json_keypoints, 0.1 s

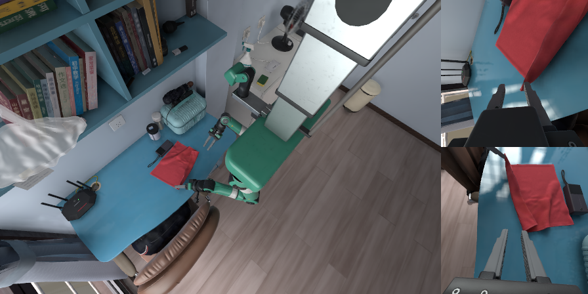R 323 58 856, 5 60 -80, 100 0 7, 25. L 268 363 822, 64 41 -65, -35 -60 -72, 36. Base. Camera -55 499 2092, 23 -37 -90, -74 -66 8
{"right": {"points": [316.6, -13.8, 951.9, 300.3, 57.8, 854.3, 345.2, 58.0, 857.4]}, "left": {"points": [191.3, 314.6, 900.6, 258.3, 346.4, 802.2, 277.9, 380.2, 842.4]}, "base": [0.0, 0.0, 0.000]}

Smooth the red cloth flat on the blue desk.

{"right": {"points": [353.7, 8.6, 943.3, 332.9, 77.1, 845.0, 372.8, 80.3, 846.9]}, "left": {"points": [202.7, 332.5, 916.3, 278.1, 361.5, 822.2, 290.0, 404.3, 865.4]}, "base": [-0.2, 0.0, 0.000]}
